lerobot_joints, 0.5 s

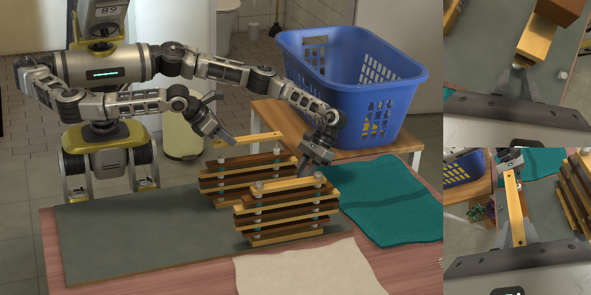R joints 91 -16 -83 58 -79 53 -19, 426 300 223, 0 72 -70, 100 0 0, 27. L joints 61 67 -63 43 -67 91 -106, 439 525 56, 11 -52 -85, -98 -20 0, 31. Torso joints 438. Base. Camera 1993 -218 1112, -83 26 -49, 30 95 1
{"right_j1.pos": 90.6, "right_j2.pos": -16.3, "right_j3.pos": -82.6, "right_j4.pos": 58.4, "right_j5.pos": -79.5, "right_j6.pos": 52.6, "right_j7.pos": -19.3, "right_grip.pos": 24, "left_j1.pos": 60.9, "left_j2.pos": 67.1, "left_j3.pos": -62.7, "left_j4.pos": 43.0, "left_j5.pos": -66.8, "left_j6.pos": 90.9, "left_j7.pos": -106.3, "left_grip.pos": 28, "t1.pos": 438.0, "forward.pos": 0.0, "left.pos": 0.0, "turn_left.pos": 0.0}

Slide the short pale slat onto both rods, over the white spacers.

{"right_j1.pos": 89.3, "right_j2.pos": -17.7, "right_j3.pos": -81.8, "right_j4.pos": 53.0, "right_j5.pos": -78.2, "right_j6.pos": 53.5, "right_j7.pos": -24.4, "right_grip.pos": 16, "left_j1.pos": 60.9, "left_j2.pos": 67.1, "left_j3.pos": -62.7, "left_j4.pos": 43.0, "left_j5.pos": -66.8, "left_j6.pos": 90.9, "left_j7.pos": -106.3, "left_grip.pos": 28, "t1.pos": 438.0, "forward.pos": 0.0, "left.pos": 0.0, "turn_left.pos": 0.0}
